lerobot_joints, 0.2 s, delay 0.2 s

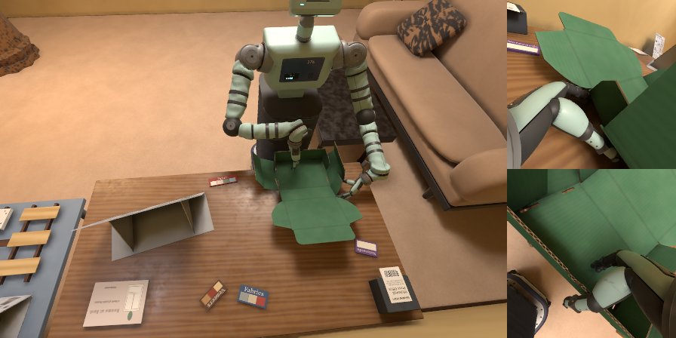R joints 51 30 -64 112 80 -118 119, 357 -36 802, -42 -2 -91, 91 2 -42, 71, tips 25 5 104, 18 88 105, 4 90 106. L joints 37 24 -10 57 112 -80 19, 541 145 792, -37 -80 -47, -93 33 18, 81, tips 12 11 103, 18 -89 104, 4 -90 105. Torso joints 243. Base. Camera 1025 -322 1769, -54 7 -84, 10 99 2
{"right_j1.pos": 51.2, "right_j2.pos": 29.8, "right_j3.pos": -64.0, "right_j4.pos": 112.0, "right_j5.pos": 80.4, "right_j6.pos": -118.2, "right_j7.pos": 119.4, "right_grip.pos": 88, "right_thumb_x.pos": 24.6, "right_thumb_y.pos": 5.5, "right_thumb_z.pos": 104.4, "right_index_x.pos": 18.1, "right_index_y.pos": 87.5, "right_index_z.pos": 104.8, "right_middle_x.pos": 3.8, "right_middle_y.pos": 90.1, "right_middle_z.pos": 105.8, "left_j1.pos": 36.8, "left_j2.pos": 24.1, "left_j3.pos": -10.3, "left_j4.pos": 56.5, "left_j5.pos": 111.9, "left_j6.pos": -79.5, "left_j7.pos": 18.7, "left_grip.pos": 100, "left_thumb_x.pos": 11.6, "left_thumb_y.pos": 11.1, "left_thumb_z.pos": 102.7, "left_index_x.pos": 18.0, "left_index_y.pos": -89.4, "left_index_z.pos": 104.1, "left_middle_x.pos": 3.8, "left_middle_y.pos": -89.8, "left_middle_z.pos": 104.9, "t1.pos": 243.3, "forward.pos": 0.0, "left.pos": 0.0, "turn_left.pos": 0.0}

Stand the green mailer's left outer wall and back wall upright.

{"right_j1.pos": 50.6, "right_j2.pos": 29.5, "right_j3.pos": -63.8, "right_j4.pos": 110.0, "right_j5.pos": 81.9, "right_j6.pos": -116.9, "right_j7.pos": 117.4, "right_grip.pos": 86, "right_thumb_x.pos": 25.5, "right_thumb_y.pos": 8.8, "right_thumb_z.pos": 104.4, "right_index_x.pos": 18.2, "right_index_y.pos": 88.9, "right_index_z.pos": 104.0, "right_middle_x.pos": 4.6, "right_middle_y.pos": 93.3, "right_middle_z.pos": 106.7, "left_j1.pos": 31.0, "left_j2.pos": 25.1, "left_j3.pos": -10.3, "left_j4.pos": 66.6, "left_j5.pos": 118.3, "left_j6.pos": -84.6, "left_j7.pos": 21.1, "left_grip.pos": 100, "left_thumb_x.pos": 13.7, "left_thumb_y.pos": 10.0, "left_thumb_z.pos": 102.7, "left_index_x.pos": 18.1, "left_index_y.pos": -88.8, "left_index_z.pos": 103.9, "left_middle_x.pos": 3.4, "left_middle_y.pos": -89.8, "left_middle_z.pos": 104.9, "t1.pos": 242.6, "forward.pos": 0.0, "left.pos": 0.0, "turn_left.pos": 0.0}
